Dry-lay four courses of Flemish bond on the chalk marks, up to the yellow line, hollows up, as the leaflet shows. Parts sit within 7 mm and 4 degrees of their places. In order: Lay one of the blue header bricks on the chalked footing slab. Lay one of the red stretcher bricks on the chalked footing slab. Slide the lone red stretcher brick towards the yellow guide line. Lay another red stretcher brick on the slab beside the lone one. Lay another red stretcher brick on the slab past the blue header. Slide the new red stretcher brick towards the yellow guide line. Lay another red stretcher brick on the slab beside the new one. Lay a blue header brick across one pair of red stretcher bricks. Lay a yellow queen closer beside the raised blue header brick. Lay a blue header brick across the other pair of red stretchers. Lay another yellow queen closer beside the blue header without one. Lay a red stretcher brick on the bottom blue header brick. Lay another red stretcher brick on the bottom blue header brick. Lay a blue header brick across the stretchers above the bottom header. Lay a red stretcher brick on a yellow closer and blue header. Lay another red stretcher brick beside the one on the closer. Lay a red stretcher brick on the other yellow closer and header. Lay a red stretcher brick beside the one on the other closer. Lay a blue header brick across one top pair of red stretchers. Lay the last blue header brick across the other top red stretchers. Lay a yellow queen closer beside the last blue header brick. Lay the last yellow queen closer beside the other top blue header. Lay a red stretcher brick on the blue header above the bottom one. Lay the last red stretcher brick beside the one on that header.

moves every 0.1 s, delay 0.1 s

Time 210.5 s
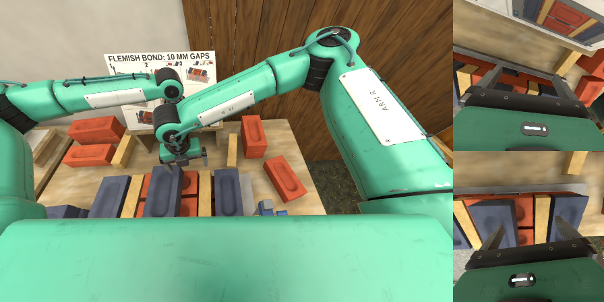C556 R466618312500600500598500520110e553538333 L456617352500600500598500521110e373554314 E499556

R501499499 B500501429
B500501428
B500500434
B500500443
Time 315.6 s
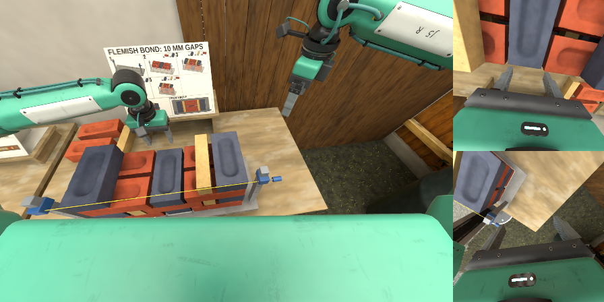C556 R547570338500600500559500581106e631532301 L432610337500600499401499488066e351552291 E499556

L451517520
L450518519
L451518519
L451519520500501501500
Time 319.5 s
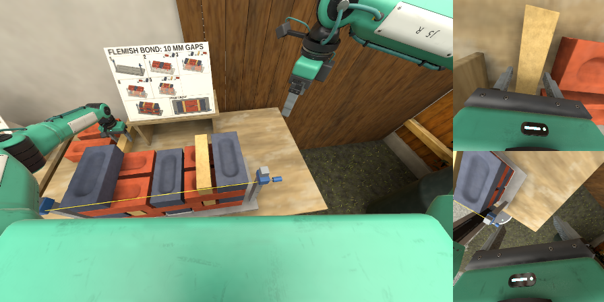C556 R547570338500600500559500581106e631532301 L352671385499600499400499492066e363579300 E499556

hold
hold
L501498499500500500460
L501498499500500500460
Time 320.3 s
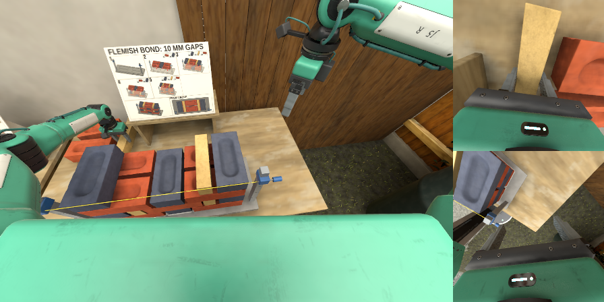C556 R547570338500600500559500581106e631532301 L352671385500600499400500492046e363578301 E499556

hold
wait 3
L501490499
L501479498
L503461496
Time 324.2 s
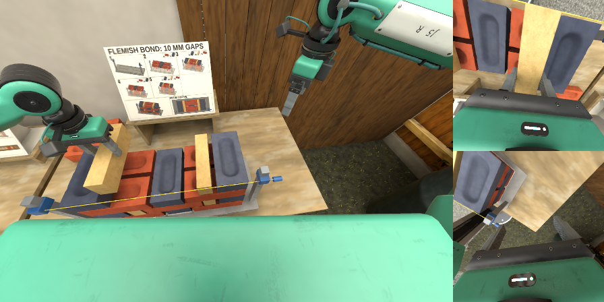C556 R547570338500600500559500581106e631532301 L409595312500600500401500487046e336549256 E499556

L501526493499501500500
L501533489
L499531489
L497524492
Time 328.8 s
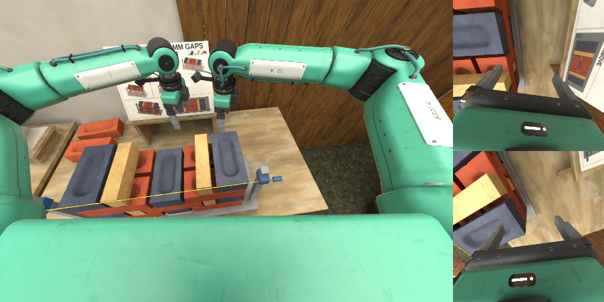C556 R497602354501600499517500599110e587546330 L456601360499600500513500599109e375548316 E499556

R499500499
hold
hold
hold
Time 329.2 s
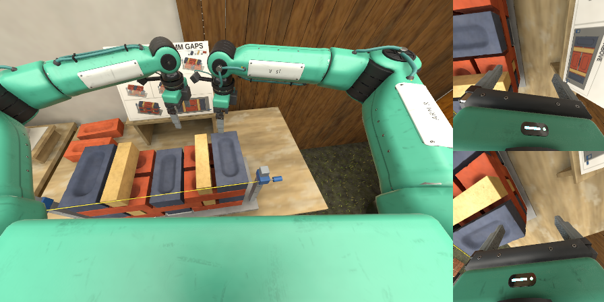C556 R497602354500600499516501599110e587546330 L456601361499600500515500599109e376548316 E499556

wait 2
R502499499
hold
R502499499
hold
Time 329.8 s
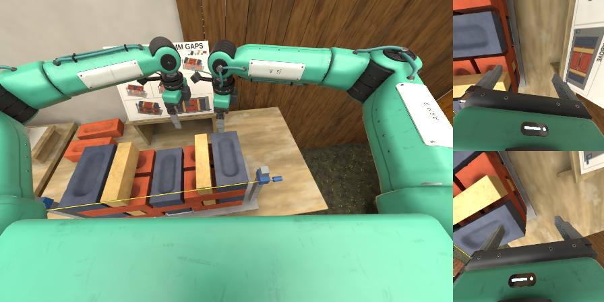C556 R497602354500600499516501599110e587546330 L456601361499600500515500599109e376548316 E499556

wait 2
B501502502
B504508506
B508517511
B513527517
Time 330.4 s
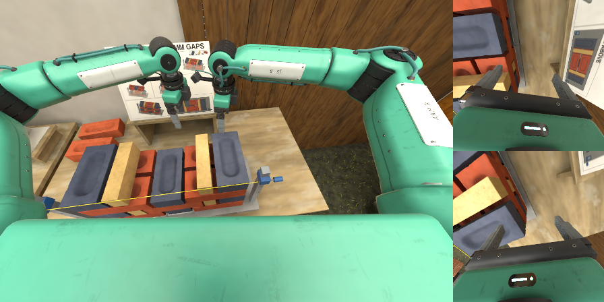C556 R497602354499600500516501599110e586546330 L456601361499600500515500599109e375548316 E499556

B517535522
B520543528
B523550533
R499499498 L499499498 B525556536
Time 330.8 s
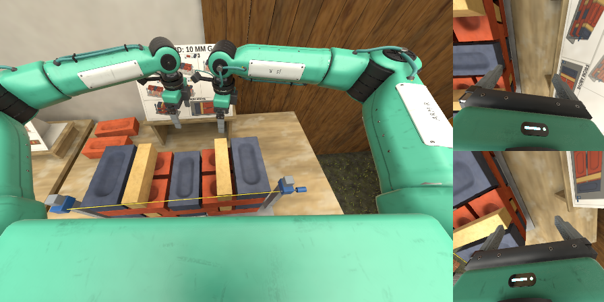C556 R497603354499600499516501599110e586546330 L456601361499600500515501599109e375548316 E499556

B527560538
B528563540
B530565542
B529565542
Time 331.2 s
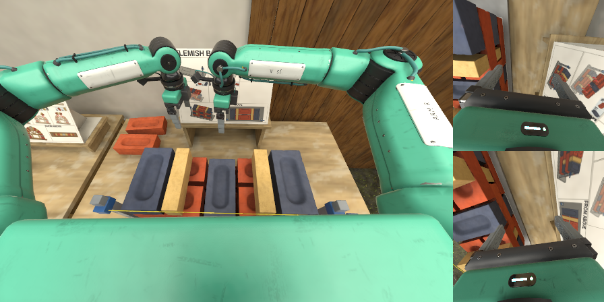C556 R497603354500600499516501599110e581546333 L456601361499600500515500599109e370548316 E499556

B528563541
B527561540
R502498497501500500500 B526556537
R502499498 B524551533
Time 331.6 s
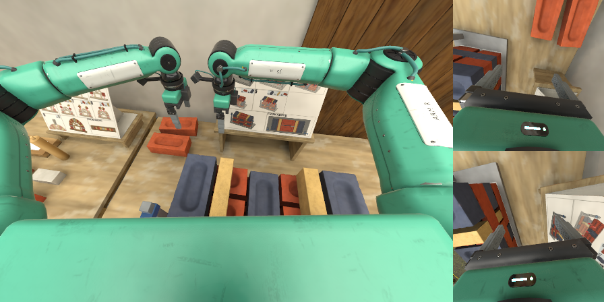C556 R497602353500600499516501599110e583546332 L456601360499600500515500599109e372548316 E499556

B521544529
B517536524
B513528519
B509519512
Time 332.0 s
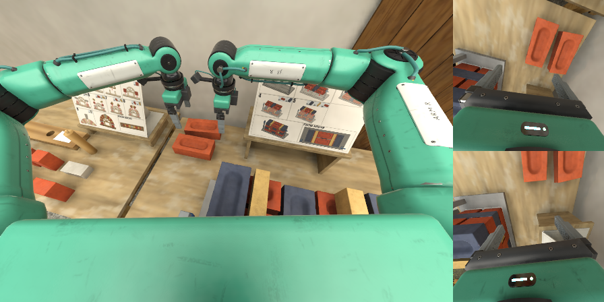C556 R498603353500600500516500599110e587546330 L457601360500600500515500599109e375548315 E499556

B504510506
hold
hold
hold
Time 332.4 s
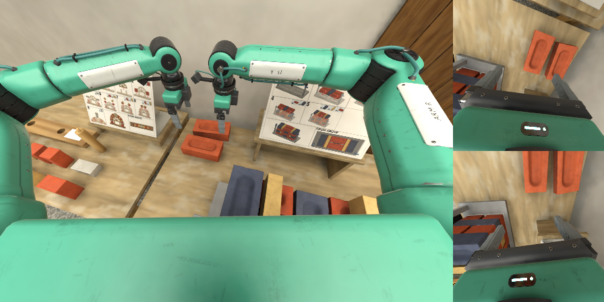C556 R498603353500600500516500599110e588546329 L457601360499600500515500599109e377548316 E499556

hold
hold
hold
hold
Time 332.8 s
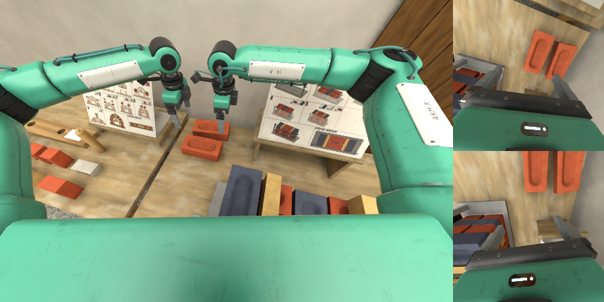C556 R497603354500600500516500599110e587546330 L456601361499600500515500599109e376548316 E499556

R501504504 L501504504
R501511511 L500511511
R500521520 L500521520
R500529528 L500529528
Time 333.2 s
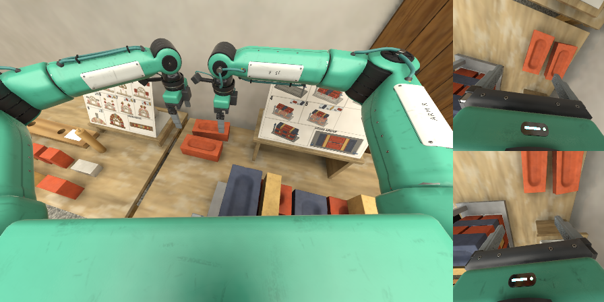C556 R497605356500600500516500599110e586547331 L456603363499600500515500599109e376550317 E499556

R500534533 L501534533
R500535535 L500535535
R500535535 L500535535e522515513
R500536536 L500536535
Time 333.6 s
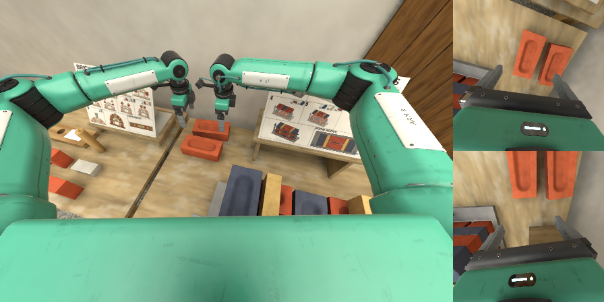C556 R497618369500600499516501599110e582555331 L456617376499600499515501599109e383556320 E499556

R500536535 L500536535
R500536535 L500536536
R501536535 L501536536
R501535534 L502535534
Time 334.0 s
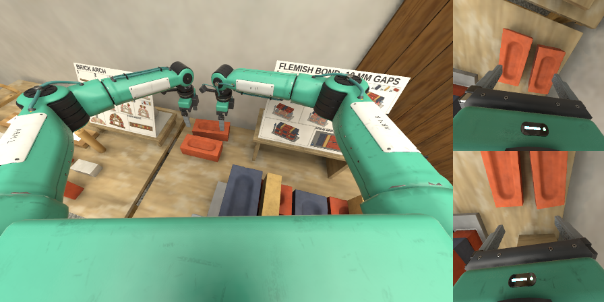C556 R497634384500600499516501599110e573563332 L456632391499600499515501599109e393563325 E499556

R502531530 L502531530
R502526525 L502526525
R502518518 L503518518
R502512512 L503512512
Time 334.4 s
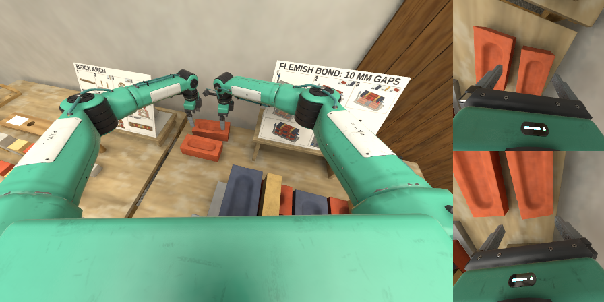C556 R498648398500600499516501599110e560572332 L457647405500600499515502599109e409573329 E499556

R502507507 L502507507
R501504504500500500500 L501504504
R500501502 L501501502501501500500
hold
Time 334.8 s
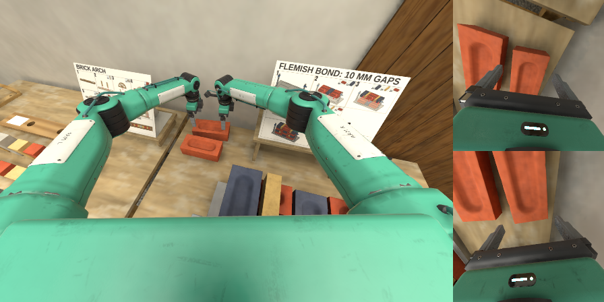C556 R498652401500600499516501599110e556574331 L457651409500600499515501599109e413574330 E499556

hold
R501499498
hold
Re493492501
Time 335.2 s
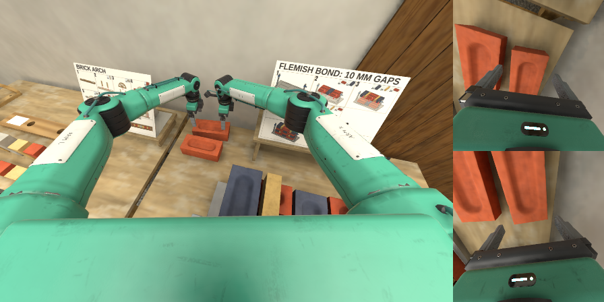C556 R498652402500600499516501599110e556574331 L457651409500600500515500599109e412574330 E499556

Re491484502
Re489481503
Re488483502
Re488485501
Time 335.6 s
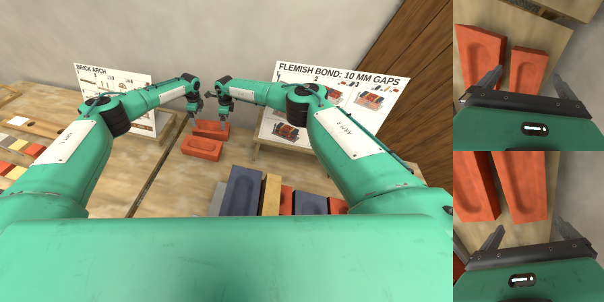C556 R498652402500600499516501599110e554566333 L457651409500600500515500599109e413574330 E499556

Re486486501
Re485486500
R500498498e485487499
Re482488499
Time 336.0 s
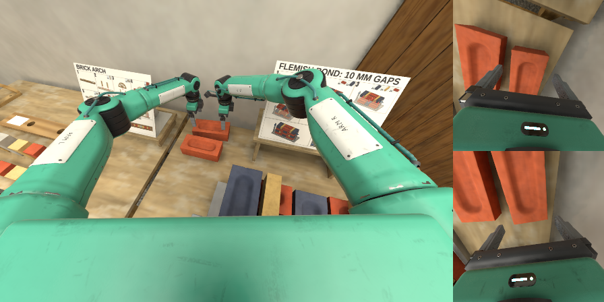C556 R498652402500600499516501599110e551560333 L457651409500600500515500599109e413574330 E499556

Re483490498
hold
hold
hold
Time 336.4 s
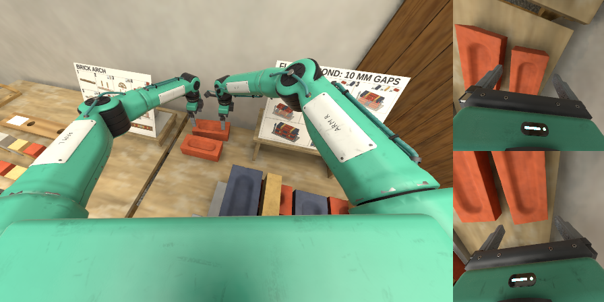C556 R498652402500600499516501599110e546554333 L457651409500600500515500599109e413574330 E499556

hold
hold
R501506499 L500506499
R500515500e495525498 L500515500e513507501
R500526500e494538496 L500527500e518513500
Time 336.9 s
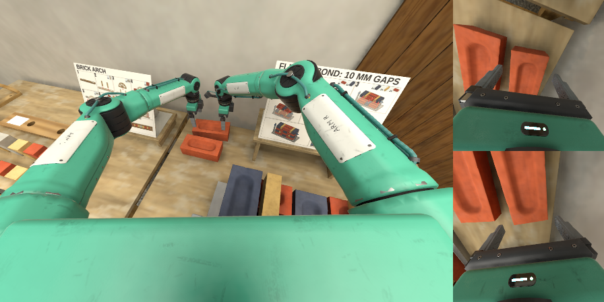C556 R498654402500600499516501599110e546555333 L457653409500600500515500599109e413575330 E499556

R501533500e490546494 L500533500
R501533499e488544491 L500533499
R501526498e488536491 L500525499
R501517498e489527492 L501517498
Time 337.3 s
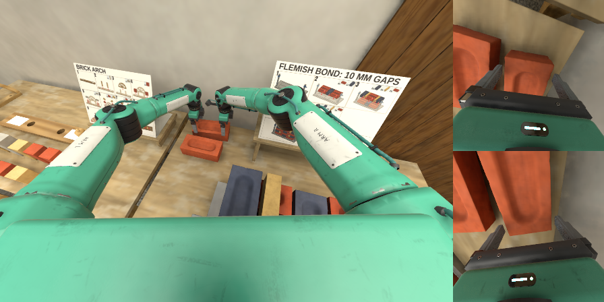C556 R498667402500600499516501599110e544570331 L457666409500600499515501599109e419581329 E499556

R501511497e490520494 L500511498
R501505498e492513495
R501501498 L500500498
hold
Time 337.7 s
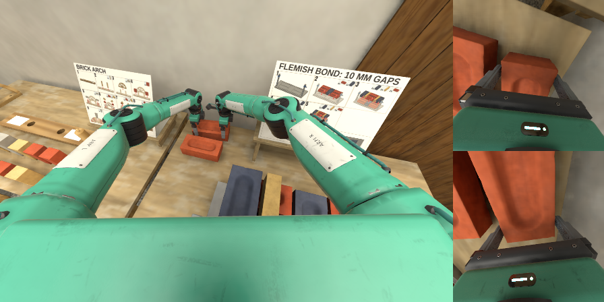C556 R498671402500600499516501599110e542577329 L457670409500600499515501599109e422584329 E499556

R501498498501500500460 L501498498500499500460
R501498498500500500460 L501498499500499500460
R501498498500500500460 L501499499500500500460
R501498498500500500490 L500499499500500500490
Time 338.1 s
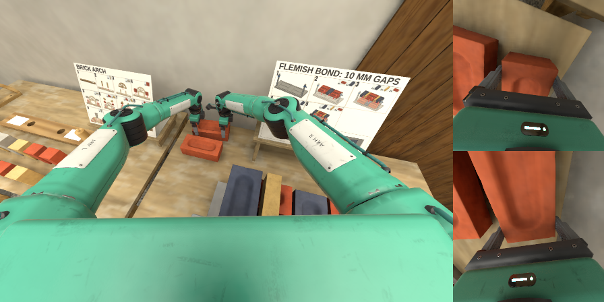C556 R498671402500600499516501599103e541577329 L457670409500600499515501599102e422584329 E499556

R501498498500500500490 L500499499500500500490
R501498498500500500490 L500499499500500500490
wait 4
R501489498 L500490499
R500479498 L500480499
R497461500 L496462501501500500500
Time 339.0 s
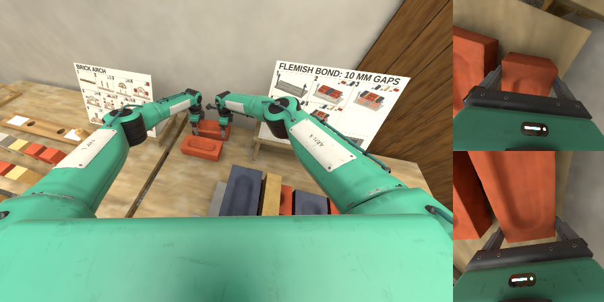C556 R498670401500600499516501599103e543574329 L457670409500600499515501599102e420583328 E499556

R494447498501501500500 L494447500501501500500
R496437490 L497437493e478469503
R503438482 L503439483e475470501
R509444474 L509444475e474472498
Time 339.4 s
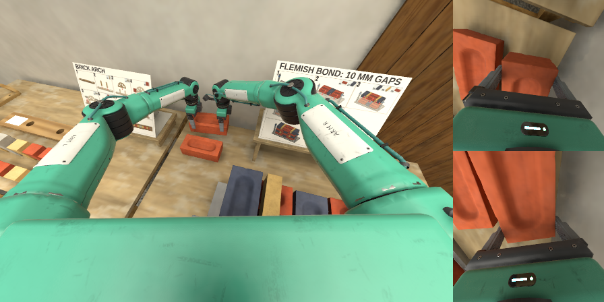C556 R497651400501600499518500598103e553556333 L456651407500600499516501599102e408572328 E499556

R513450468 L513450469e476477496
R515453465 L516453465e480479496
R517454464500499501500 L517454463e482481495
R517455462 L518455462500499500500e488481497
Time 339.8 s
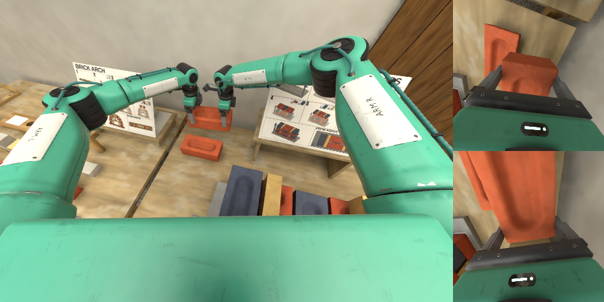C556 R501632387501600500518500598103e568536331 L460632395500600499516501599102e397562326 E499556

R518458462500498501500 L518457461500499500500e491482498
R519459462 L519458461e493484498
R519460461 L520460461500499500500e496484499
R520459460 L521459461e497481500
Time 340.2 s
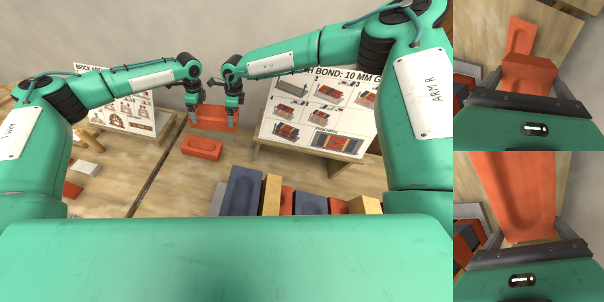C556 R508619374501600500517500599103e579525327 L467618381499600500515501599102e393557325 E499556

R521461460500498501500e517485490 L522460460500499500500e500483500
R523463460e533478480 L524462460500498500500e504484502
R526464460e534477477 L527463460e509484504
R531468460e536480474 L532467461e515485506
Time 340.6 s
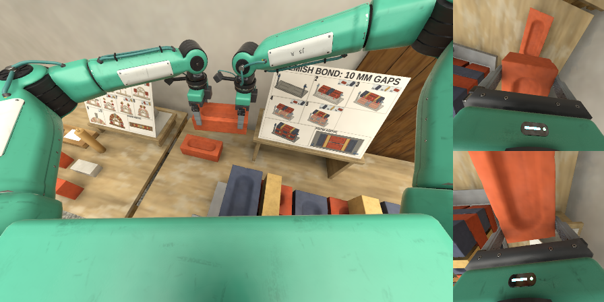C556 R516605359501600500516500599103e592513319 L475604365500600499514501599102e392550325 E499556

R535472462e539487473 L536471463e521487508
R540479466e542492471 L541477466e529489511
R544484469e543497469 L545483469e535491512
R547488470e545502466 L547487470e540492511
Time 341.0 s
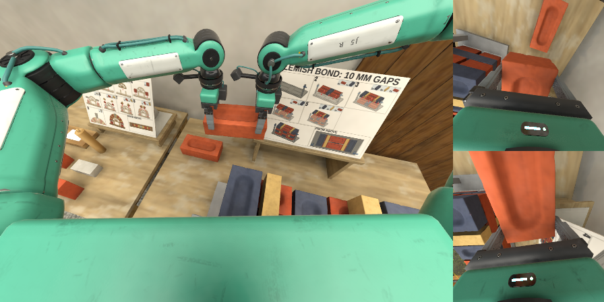C556 R530595344500600500516500599103e609506307 L489594350499600500514501599102e400545328 E499556

R547490470e544506464 L548488471501499500500e542493511
R547491471e547518464 L548490471e545494509
R548492471499499499500e548528463 L549492472e547495508
R549493472 L549493472e549496506
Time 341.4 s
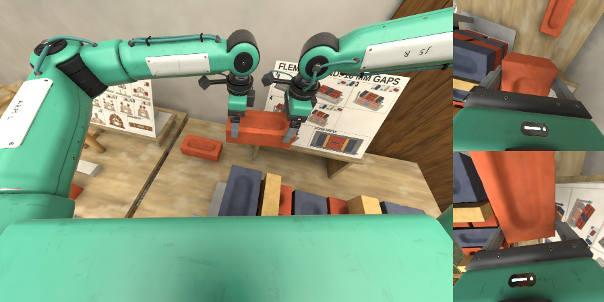C556 R552591330500600500515500599103e634512286 L511591337499600500514500599102e422541333 E499556

R548495472e544538455 L549493473e549495503
R548495472e541542451 L548493472e550494500
R548495472e535540448 L548493472e550495498
R547494472e529539445 L547493473e550495496
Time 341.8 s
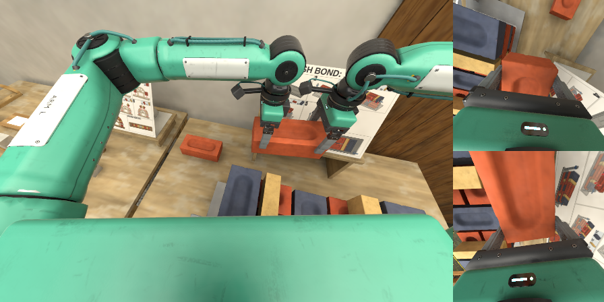C556 R569590320500600500515500599103e647524270 L529590327499600500513501599102e437540334 E499556

R547495472e524544444 L547494473e551497493
R543495474e517544449 L543494475e547498491
R538495477e511541455 L538494478e541497490
R528495483 L528494483e532498491
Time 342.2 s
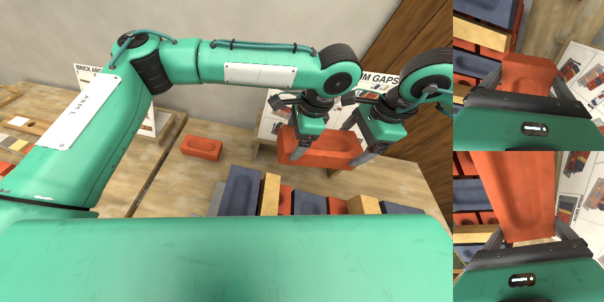C556 R588590309499600500514500599103e657542247 L548590316498600500513500599102e457539331 E499556

R520496488 L520494488501499499500e525498492
R512495492 L512494493e517497494
R507496494 L508495495e511498496
R503495496 Le505498498
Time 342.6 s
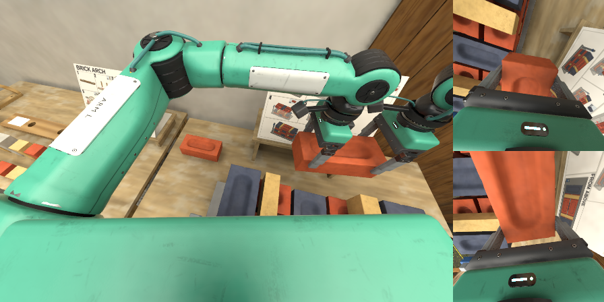C556 R598590304499600500514500599103e658554236 L558589311498600500513501599102e467538328 E499556

R500496497 L501495498
hold
L499494499
B499501500
B494505497
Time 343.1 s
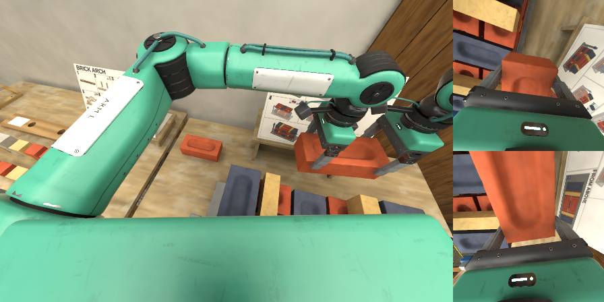C556 R599590303500600500514500599103e658555235 L559590311499600500513500599102e468538327 E499556

B484512492
B472522486
B462530480
B455535477
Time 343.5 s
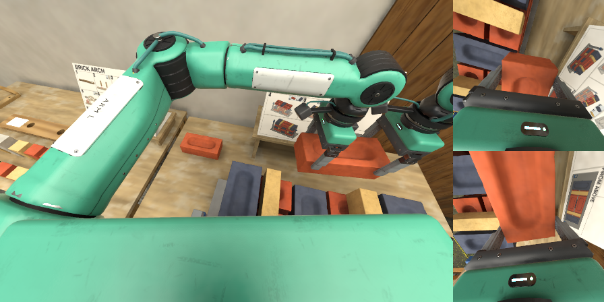C556 R599590303499600499514501599103e656555233 L558590310498600499513501599102e467538325 E499556

B451538475
B451538475
B455535476
B462530480
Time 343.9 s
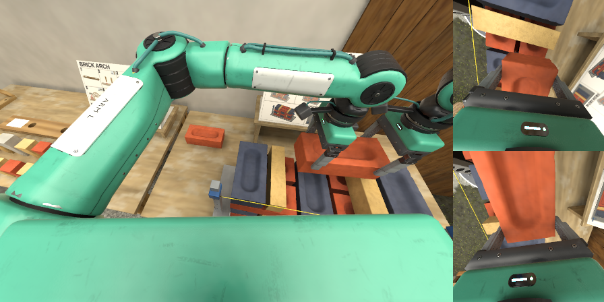C556 R599590303500600500514500599103e658555235 L559589310499600500513500599102e468538328 E499556

B470524484
B481515490
hold
hold
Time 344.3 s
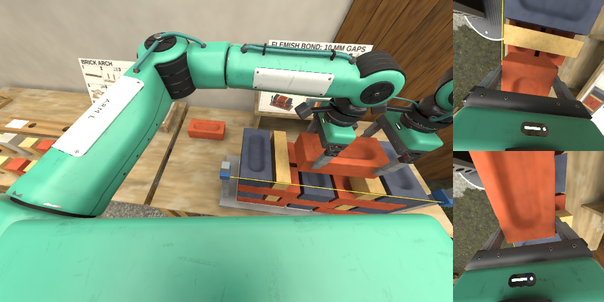C556 R600590304500600500514500599103e659555236 L559589311499600500513500599102e470538329 E499556

hold
hold
hold
hold
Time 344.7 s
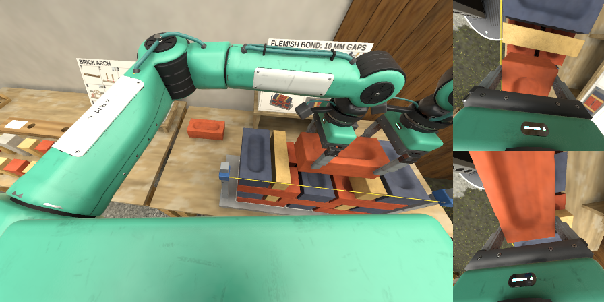C556 R599590303499600499514501599103e657555234 L559590310498600500513501599102e468538327 E499556

hold
hold
hold
hold
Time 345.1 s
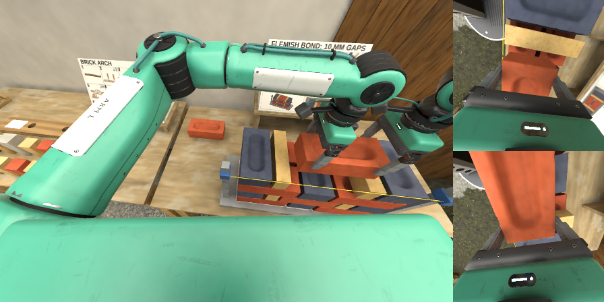C556 R599590304500600500514501599103e658555235 L559589311499600500513500599102e469538328 E499556

R498503497500500500500 L498504497500500500500
R499513496 L499514497
R500527496 L500529497501500499500
R500536496500500500500e500504491 L500537497
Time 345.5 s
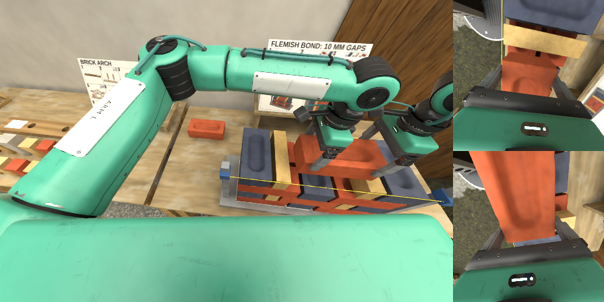C556 R600595303500600499515501599103e658557233 L559595310499600500514500599102e469542328 E499556

R499537495 L499537496
R498530494 L498529494
R497518487 L497518487
R496509480 L496509480
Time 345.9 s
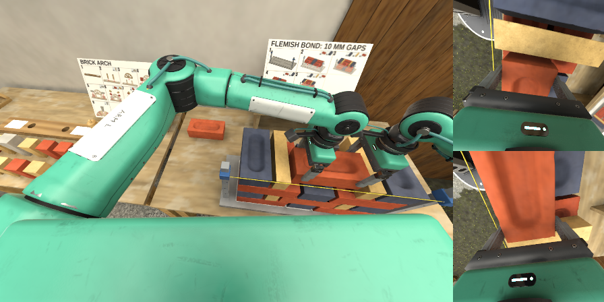C556 R599611301500600500515500599103e657559228 L559611309499600500513500599102e469550328 E499556

R496505483 L496505483e503502499
R497508491500500500510 L497507492500500500510e503501499
R498505497499500500503 L498505498500500500503e503502499
R499502499 Le503503499
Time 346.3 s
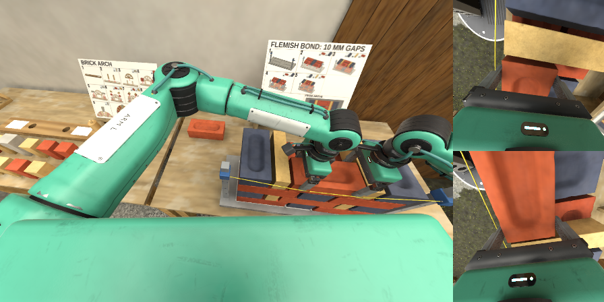C556 R599616297500600500514500599110e657561225 L559615305500600500513500599109e470551329 E499556

hold
hold
hold
hold
